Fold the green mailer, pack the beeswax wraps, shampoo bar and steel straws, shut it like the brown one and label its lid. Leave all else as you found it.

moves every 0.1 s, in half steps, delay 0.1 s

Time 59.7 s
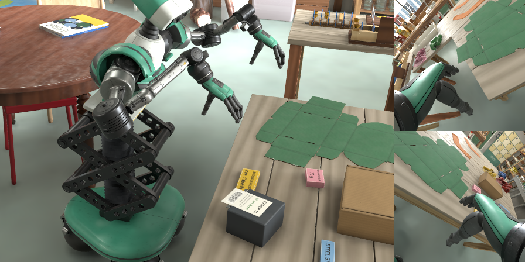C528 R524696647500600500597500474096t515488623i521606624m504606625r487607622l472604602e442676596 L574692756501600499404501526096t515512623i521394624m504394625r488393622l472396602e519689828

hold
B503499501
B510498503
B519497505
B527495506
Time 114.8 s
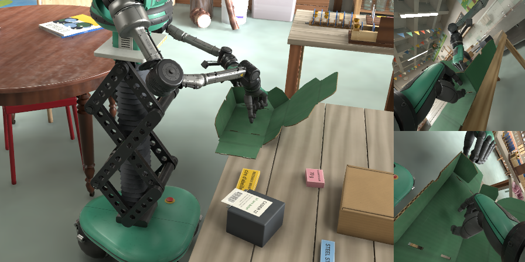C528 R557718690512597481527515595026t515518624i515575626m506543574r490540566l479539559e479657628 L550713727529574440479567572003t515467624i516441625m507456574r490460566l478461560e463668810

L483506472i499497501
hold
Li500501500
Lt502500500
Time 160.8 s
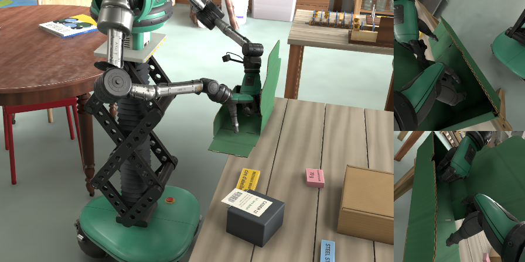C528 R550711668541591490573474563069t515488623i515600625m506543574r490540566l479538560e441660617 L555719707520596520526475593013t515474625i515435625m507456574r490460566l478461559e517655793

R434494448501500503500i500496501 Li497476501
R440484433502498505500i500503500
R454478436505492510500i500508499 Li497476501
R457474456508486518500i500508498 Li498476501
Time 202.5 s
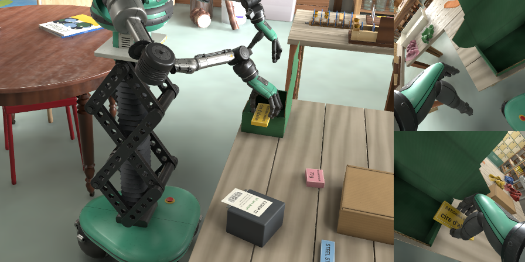C528 R563696662501600506596500473050t515511625i521575626m504575626r488576622l472571609e475638608 L568681750480598505405479522096t515512623i521398625m504394626r487393622l472396603e508637825

R528494607496500500500e571524574
R528492609493500502500t501515499r500498500e570518582
R528494609493500502500e567512589
R522494585493500502500
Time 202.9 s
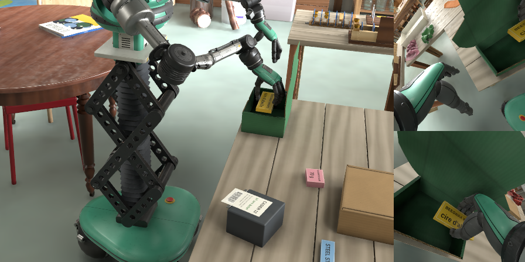C528 R569695685500600503596500473050t515511625i521575626m504575626r488576622l472571609e490643623 L568681750480598505405479522096t515512623i521398625m504394626r487393622l472396603e508637825

R510496542
hold
hold
hold
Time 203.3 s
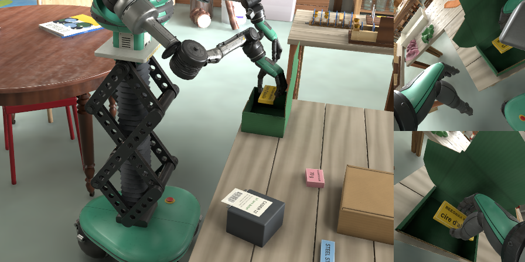C528 R572694696499600499596500473050t515511625i521575626m504575626r488575622l472571609e496644633 L569681750480598505405479522096t515512623i521398625m504394626r487393622l472396603e508637825

hold
R498512499
R499528497
R497554497
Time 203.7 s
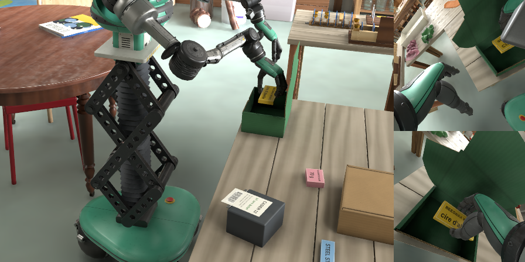C528 R571695696500600500596500473050t515511625i521575626m504575626r488575622l472571609e496644633 L569681750480598505405479522096t515512623i521398625m504394626r487393622l472396603e508637825

R497574497
R498582499
R498576499e494518517
R497560501
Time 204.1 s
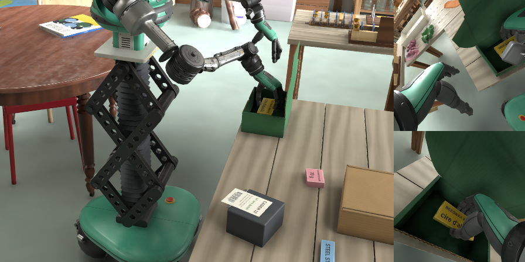C528 R571709695499600500596501473050t515511625i521575626m504575626r488575622l472571609e493649635 L568681750480598505405479522096t515512623i521398625m504394626r487393622l472396603e508637825

R498544499t500511499i500494499m501496499
R500526500t500504500i500498500m500499500r500499500
Rt500499500i500501500m500501500r500501500l500501500
R498504499t500499500i500502500m500502500r500502500l500502500
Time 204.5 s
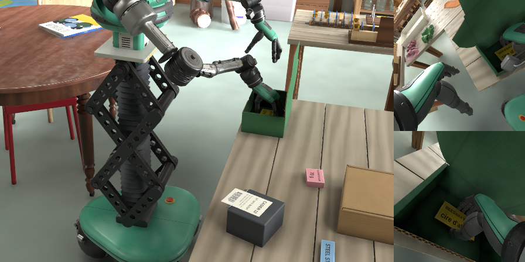C528 R571719695500600500596500473051t515510625i521575626m504575625r488575622l472571609e493651638 L568681750480598505405480522096t515512623i521398625m504394626r487393622l472396603e508637825

Rt500499500i500502500m500502500r500503500l500503500
Rt500498500i500502500m500503500r500503500l500503500
Rt500495500i500508500m500507500r500507500l500507500
Rt500494500i500514500m500510500r500510500l500515500
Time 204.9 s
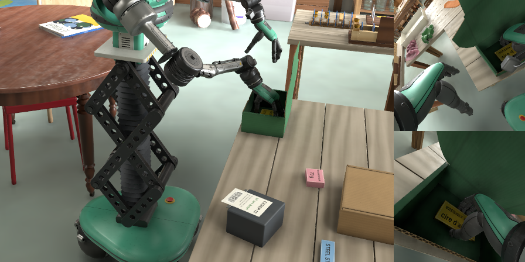C528 R571719695500600500596500473055t515508625i521577626m504578626r488578622l472574609e492652638 L568681750480598505405479522096t515512623i521398625m504394626r487393622l472396603e508637825

Rt500497500i500514499m500509500l501512500
Rt500501500i500510499m500507500
R500498500t500503500i500501500l500503499
R500486500i500496501m500504500
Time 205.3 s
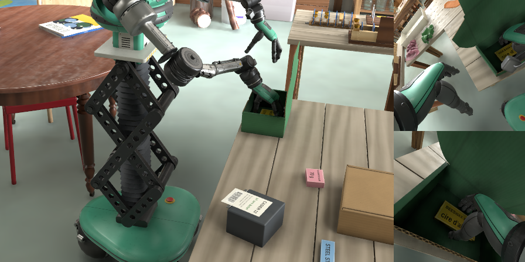C528 R571719695500600500596500473072t515503625i521592625m504587625r488588622l473588609e492652638 L568681750480598505405479522096t515512623i521398625m504394626r487393622l472396603e508637825

R502466501m500502500
R502434501i500497500m500498500
R501408498e512470474
R493404485e507466464
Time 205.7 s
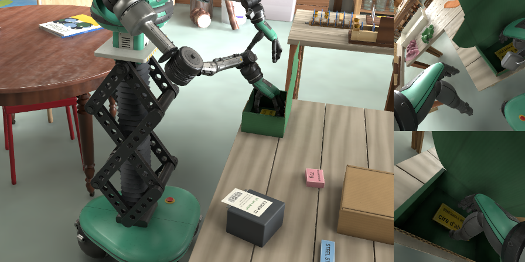C528 R571712695500600500596500473069t515506625i521588626m504590625r488588622l472590609e493650636 L569681750480598505405479522096t515512623i521398625m504394626r487393622l472396603e508637825

R485418467500500504500m500499500e495470456
R471442440501498509500e476474440
R460460419503498510500e460474425
R454470406504498512500
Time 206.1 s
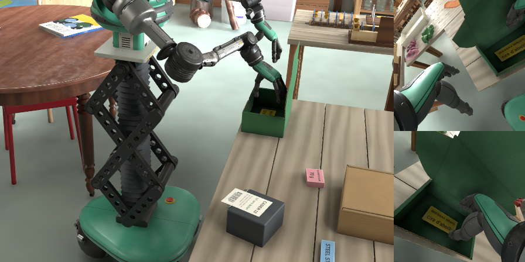C528 R568695689498600500596502474068t515506625i521588626m504588625r488588622l472590609e492643626 L569681750480598505405479522096t515512623i521398625m504394626r487393622l472396603e508637825

R452472405504498512500
R452472405502498511500
R452470405502498511500
R454470406502498511500
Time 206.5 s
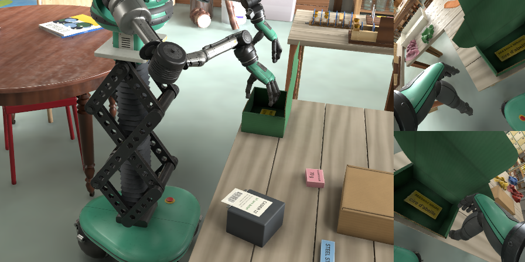C528 R558689669490599502596510475068t515506625i521588626m504588625r488588622l472590609e479638610 L568681750480598505405479522096t515512623i521398625m504394626r487393622l472396603e508637825

R454470406502498511500e433450445
R454472406503498510500
R456472413503498510500
R472482445502498507500
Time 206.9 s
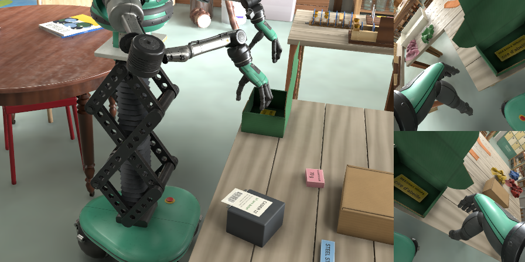C528 R548683649483598504596518477068t515506625i521588626m504588625r488588622l472590609e465628599 L568681750480598505405479522096t515512623i521398625m504394626r487393622l472396603e508637825

hold
hold
hold
hold
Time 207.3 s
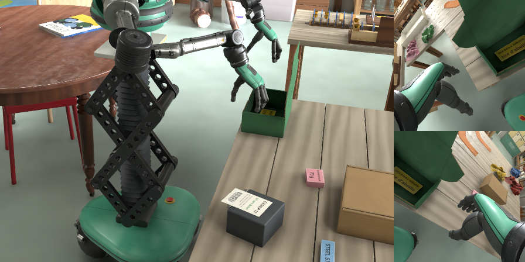C528 R544681642480598504595521478068t515506625i521588626m504588625r488588622l472590609e459624596 L568681750480598505405479522096t515512623i521398625m504394626r487393622l472396603e508637825

hold
B500496500
B501490500
B502482500
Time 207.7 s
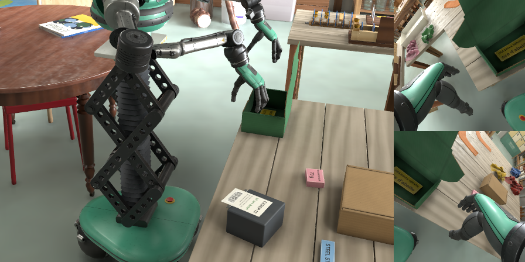C528 R544681642480598504595521478068t515506625i521588626m504588625r488588622l472590609e459624596 L568681750480598505405479522096t515512623i521398625m504394626r487393622l472396603e508637824

B503475500
R498502493502500501500 B503468500
B504461500
B504455500
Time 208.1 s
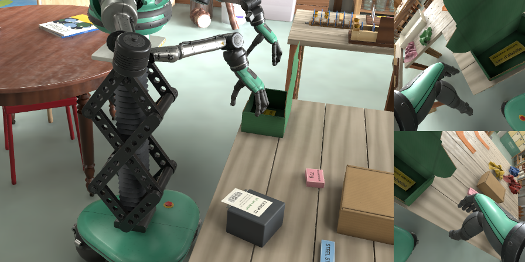C528 R543681632479598504595521478068t515506625i521588626m504588625r488588622l472590609e458624586 L567681740480598505405479522096t515512623i521398625m504394626r487393622l472396603e507637815

B505451500
B505447500
B506442500
R501500498 B506439501
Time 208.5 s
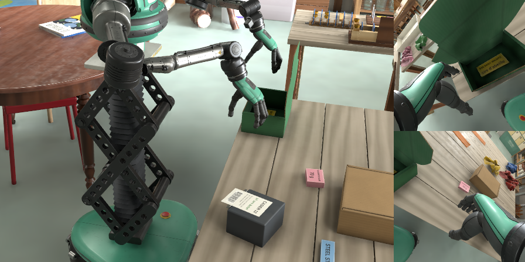C528 R540681612479598504595521478068t515506625i521588626m504588625r488588622l472590609e455624566 L564681719480598505405480522096t515512623i521398625m504394626r487393622l472396603e504637794

B506437501
B506436500
B506435500
B506436500
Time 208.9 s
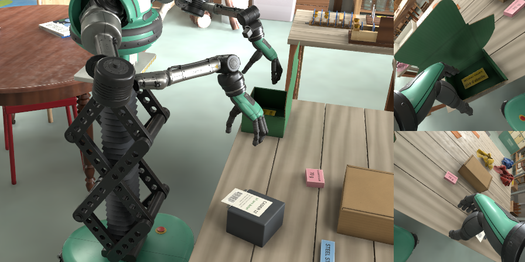C528 R536681585479598504595521478068t515506625i521588626m504588625r488588622l472590609e452624539 L561681693480598505405479522096t515512623i521398625m504394626r487393622l472396603e501637768

B506438500
B506440500
B506443500
B505447500
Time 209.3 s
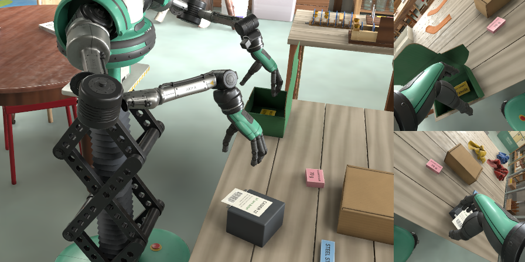C528 R533681559479598505595521478068t515506625i521588626m504588625r488588622l472590609e448624513 L557681666480598505405479522096t515512623i521398625m504394626r487393622l472396603e497637741

B504452500
B504457500
B504463500
B503470500
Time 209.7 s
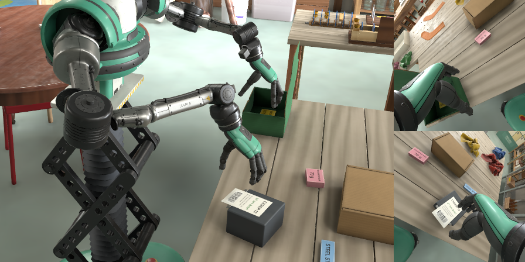C528 R530681538479598505595521478068t515506625i521588626m504588625r488588622l472590609e446624492 L555681645480598505405479522096t515512623i521398625m504394626r487393622l472396603e494637721

B502477500
B502484500
B501491500
hold
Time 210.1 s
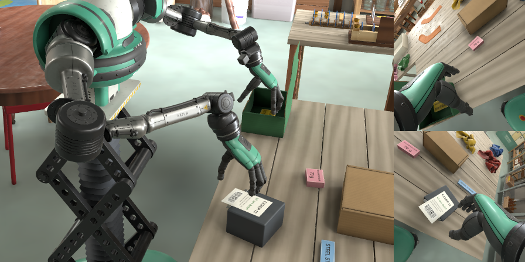C528 R529681527479598505595521478068t515506625i521588626m504588625r488588622l472590609e444624482 L553681635480598505405479522096t515512623i521398625m504394626r487393622l472396603e493637710

hold
hold
hold
hold
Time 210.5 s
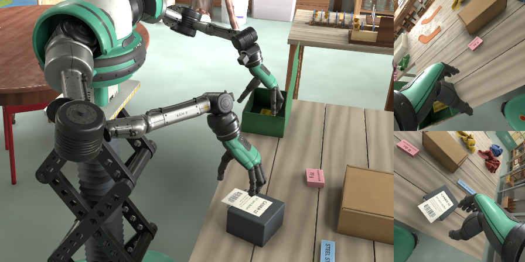C528 R529681527479598504595521478068t515506625i521588626m504588625r488588622l472590609e444624481 L553681635480598505405480522096t515512623i521398625m504394626r487393622l472396603e493637709

hold
hold
hold
hold
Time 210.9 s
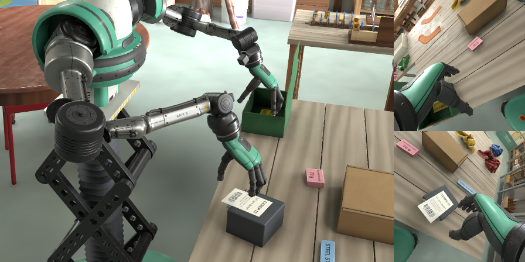C528 R529681527479598505595521478068t515506625i521588626m504588625r488588622l472590609e444624481 L553681634480598505405479522096t515512623i521398625m504394626r487393622l472396603e493637709

R500498500 L500498500
Re501504498 Le502506501
R500498500e501512498 Le504512501
Re501520496 L500498500e507518503
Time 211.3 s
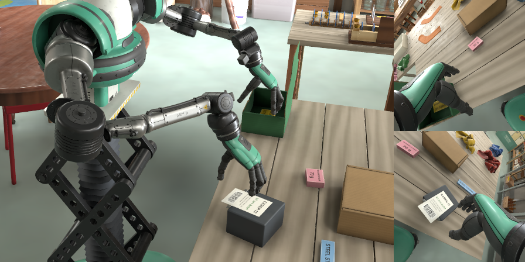C528 R529680527480598504595521478068t515506625i521588626m504588625r488588622l472590609e444624481 L553681635480598505405480522096t515512623i521398625m504394626r487393622l472396603e493637709

R500496500e502522494 Le510522502
Re504526495 Le510528502
Re504528495 Le513530500
Re507530494 Le513532500
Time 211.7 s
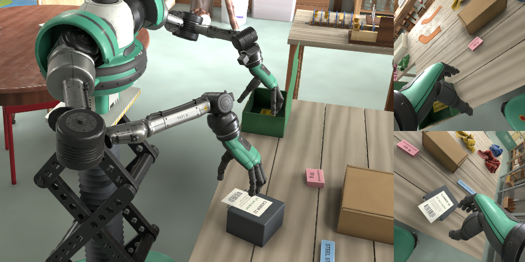C528 R529681527480598504595521478068t515506625i521588626m504588625r488588622l472590609e445629480 L553681635480598505405480522096t515512623i521398625m504394626r487393622l472396603e495642710

R502498501e508530495 Le515534499
Re508530495 Le515530499
Re506526496 L500500500e513528499
Re505522498 Le511524498
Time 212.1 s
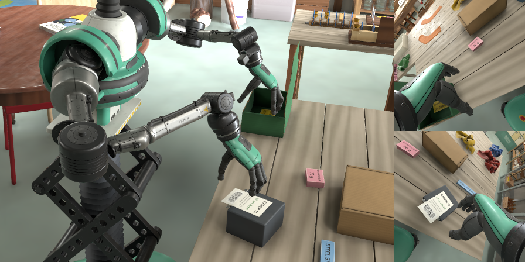C528 R529681527480598504595521478068t515506625i521588626m504588625r488588622l472590609e446636479 L553681635480598505405479522096t515512623i521398625m504394626r487393622l472396603e498649710

R500500500e505518498 L500500500e509518499
Re503512499 Le506512500
hold
hold
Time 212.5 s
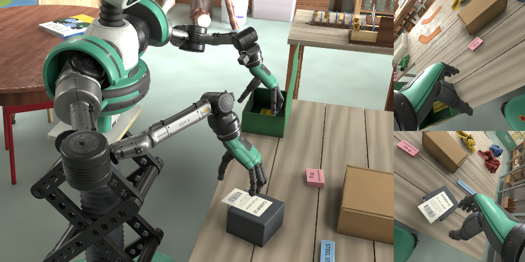C528 R529681527479598504595521478068t515506625i521588626m504588625r488588622l472590609e447639478 L553681635480598505405480522096t515512623i521398625m504394626r487393622l472396603e500653710

hold
hold
hold
L528518472500498496500
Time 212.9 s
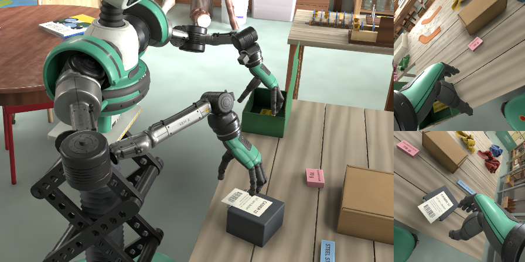C528 R529681527480598504595521478068t515506625i521588626m504588625r488588622l472590609e447639478 L553681635480598505405480522096t515512623i521398625m504394626r487393622l472396603e500653710

L555534446498496493500
L568542432499496491500
L569542430499496491500t500497501i500501500m500503500r500503500l500503501
L567542429498496489500t500495501i500503500m500505500r500505500l500504502
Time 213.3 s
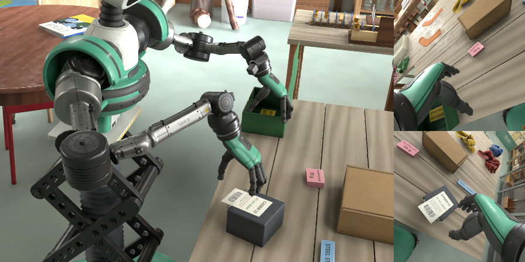C528 R529681527479598504595521478068t515506625i521588626m504588625r488588622l472590609e447639478 L562686626484599504404483520096t515512623i521398625m504394626r487393622l472396603e506659700

L566540431498496489500t500493502i501504500m500507500r500507500l500505503
L568540434498494489500t500493501i501505499m500510500r500510500l500505502
L568540432498494489500i500501498m500505500r500504500l500502501
L569542430498496489500t499497500i500496498m500504500r500503500
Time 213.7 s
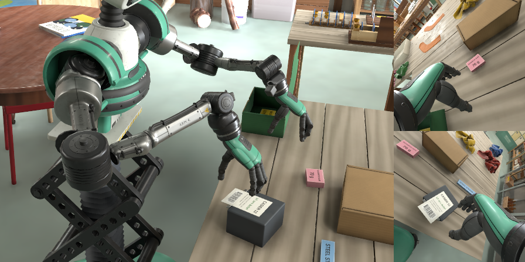C528 R529681527479598504595521478068t515506625i521588626m504588625r488588622l472590609e447639478 L577695611490599502402489517086t516505625i521406628m504402625r487402622l472404607e513664685

L568542432498496489500t499497500i500499499m500504500r500504500l500501501
L568542432498496489500i500503500
L563538436498496489500t500497500e519494426
L539524459
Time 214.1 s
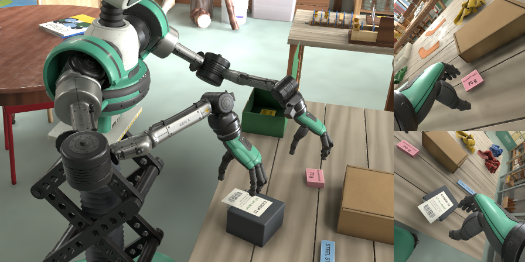C528 R529681527479598504595521478068t515506625i521588626m504588625r488588622l472590609e447639478 L592703597496600501401496514078t515501625i521407626m504408625r487407622l472406607e517666668

L516508485498498495500t500500499i500499500
Lt500496500i500503500m500502500
L499498502t500500499i500500499m500500499
Lt500495500i500502500m500501500
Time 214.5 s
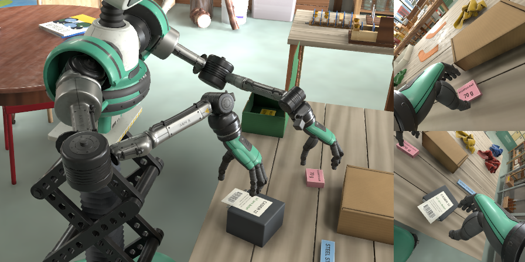C528 R529681527479598504595521478068t515506625i521588626m504588625r488588622l472590609e447640478 L597706591500600500401500513074t515498625i521409626m504409625r487408622l472406608e519665662

Lt500501500i500499500m500499500
L500510500i500499500
L497524501500498500500
L493536502500496500500
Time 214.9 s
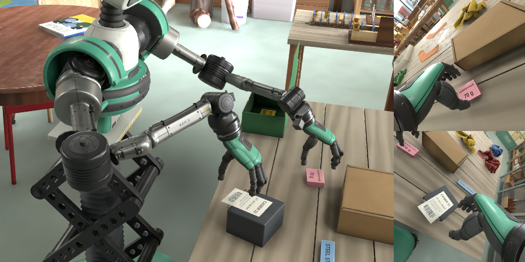C528 R529681527479598504595521478068t515506625i521588626m504588625r488588622l472590609e447640478 L597707591500600500401500513073t515497625i521409625m504409625r487408622l472406608e519665662

L492538504500496500500
L495534502
L497530501500498500500
L500528500
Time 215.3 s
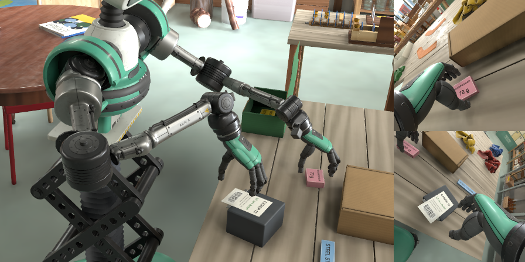C528 R529681527479598504595521478068t515506625i521588626m504588625r488588622l472590609e447640478 L596715592500600500401500510074t515498625i521408625m504409625r487408622l472406608e517668662

L500526500
L499520502
hold
hold
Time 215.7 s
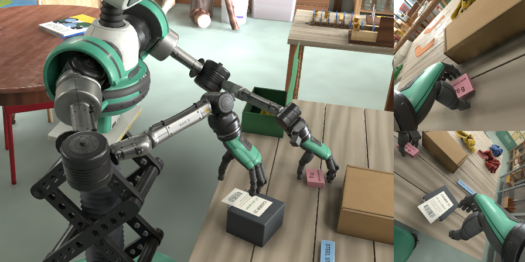C528 R529681527479598504595521478068t515506625i521588626m504588625r488588622l472590609e447640478 L596720592500600500400500510074t515498625i521408625m504409625r487408622l472406608e516669661

hold
Lt500496500i500505500m500505500r500504500l500509502
hold
Lt500496500i500505500m500505500r500504500l500508501
Lt500496500i500505500m500505500r500504500l500504500
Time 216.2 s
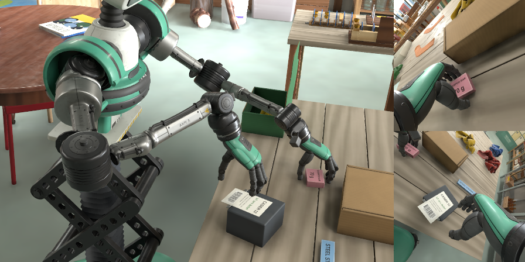C528 R529681527479598504595521478068t515506625i521588626m504588625r488588622l472590609e447640478 L596720592500600500400500510068t515495625i521412625m504412625r488411622l472414609e516670661

Lt500496500i500505500m500505500r500505500l500504500
Lt500496500i500505500m500505500r500505500l500504500
Lt500496500i500505500m500505500r500505500l500504500
Lt500496500i500505500m500505500r500505500l500504500
